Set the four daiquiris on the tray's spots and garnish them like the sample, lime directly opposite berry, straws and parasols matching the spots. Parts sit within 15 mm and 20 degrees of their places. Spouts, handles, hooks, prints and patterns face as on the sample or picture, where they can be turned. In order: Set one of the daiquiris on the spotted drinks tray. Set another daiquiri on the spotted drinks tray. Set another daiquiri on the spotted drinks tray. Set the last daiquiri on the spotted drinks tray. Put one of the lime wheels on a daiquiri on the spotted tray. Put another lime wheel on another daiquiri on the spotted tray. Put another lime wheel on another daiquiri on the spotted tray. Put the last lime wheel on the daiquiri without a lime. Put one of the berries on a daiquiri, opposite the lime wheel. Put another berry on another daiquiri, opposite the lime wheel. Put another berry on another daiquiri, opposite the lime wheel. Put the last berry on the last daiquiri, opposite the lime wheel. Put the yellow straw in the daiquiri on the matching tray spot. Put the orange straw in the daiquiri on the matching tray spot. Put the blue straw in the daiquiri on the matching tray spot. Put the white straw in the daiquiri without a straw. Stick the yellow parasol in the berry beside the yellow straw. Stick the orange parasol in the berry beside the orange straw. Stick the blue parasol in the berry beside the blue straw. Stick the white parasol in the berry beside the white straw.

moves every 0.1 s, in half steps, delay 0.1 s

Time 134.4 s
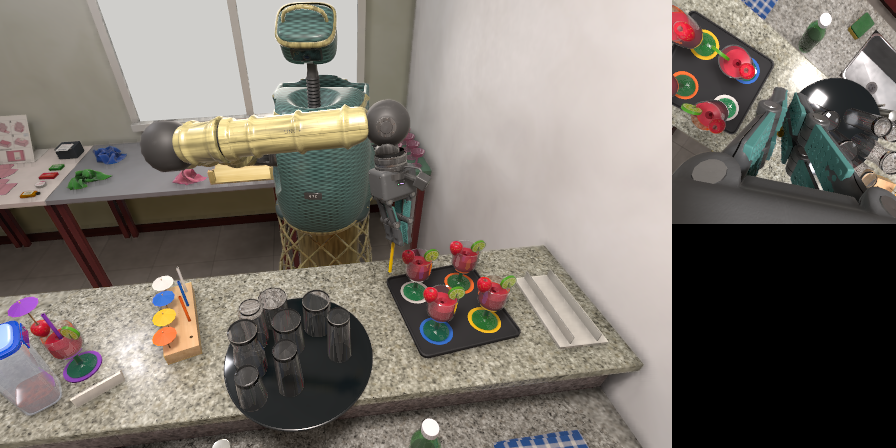C538 R534628407513596474412499452007e410593443

R609508510501490498500e597504494
R609508510498490499500e597506499
R609508510498488499500e598508504
R607508509498488499500e598510508
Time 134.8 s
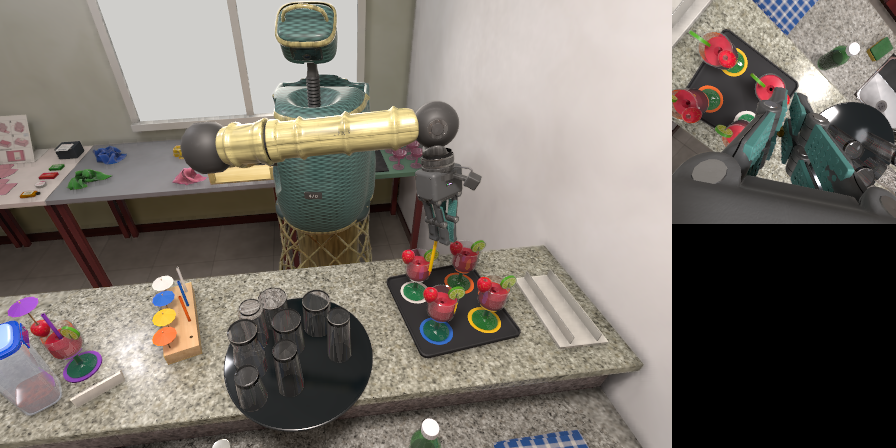C538 R558630409515596476417499445007e433593442

R607508509498490499500e599512511
R607510509499490497500e601514515
R606514511499488497500e599516518
R594524508498492499500e589520519
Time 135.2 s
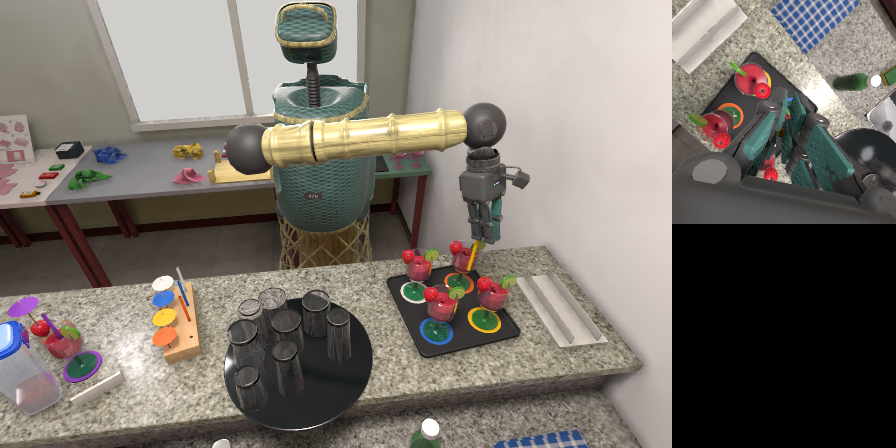C538 R582632411518596477421500438007e456596445

R577532508498494499500e576538509
R547532503e544550497
R514518499e514532492
hold
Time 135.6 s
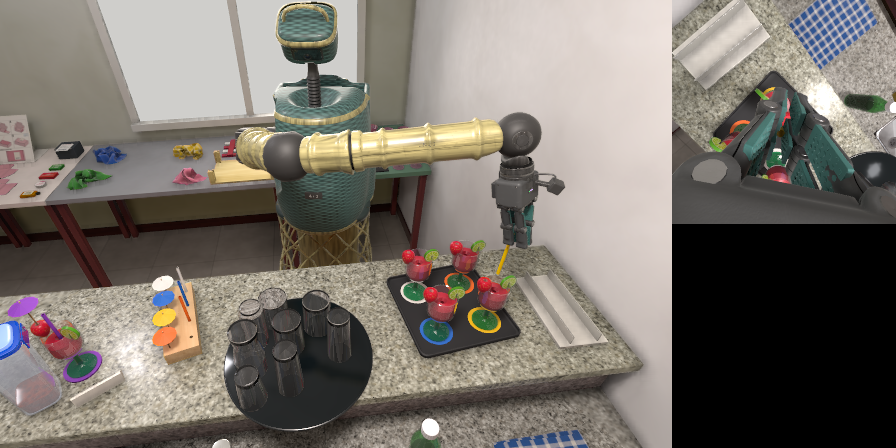C538 R600638413518596478425500434007e472604447

hold
hold
hold
hold
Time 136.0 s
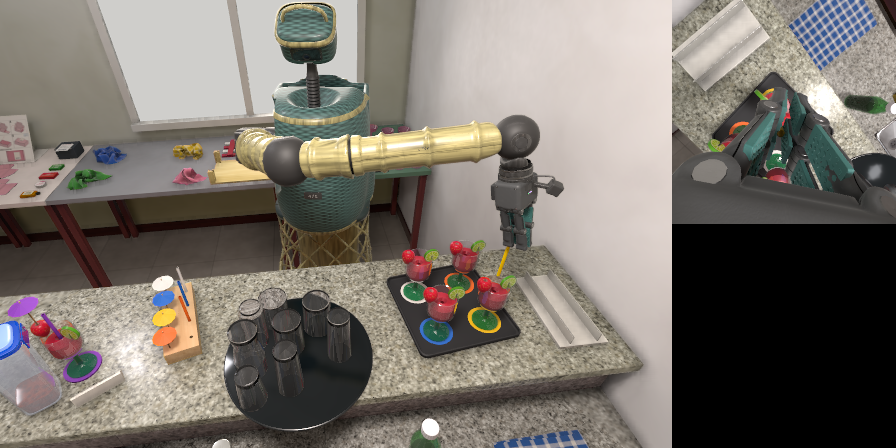C538 R599638413519596478425500434007e472605446

R498500499
R496498500
R496500500
R498500499
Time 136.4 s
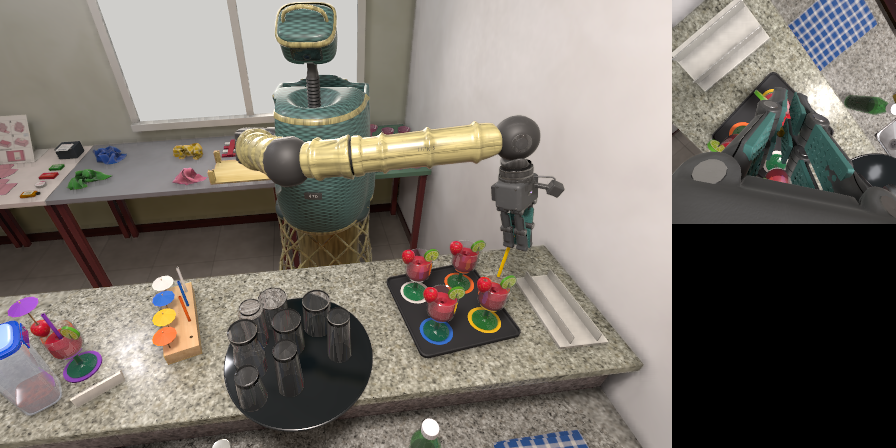C538 R599638412519596478425500434007e472605446

hold
hold
hold
R503508502
R508514502
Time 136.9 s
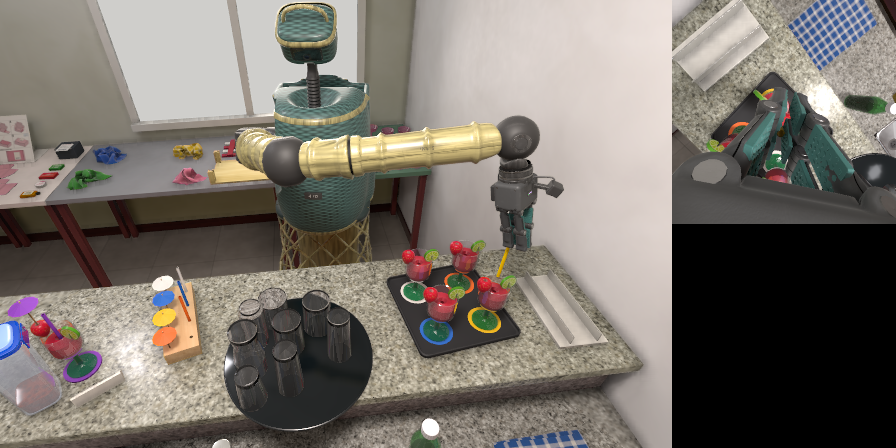C538 R599639412519596478425500434007e471605446

R506510501
hold
hold
hold
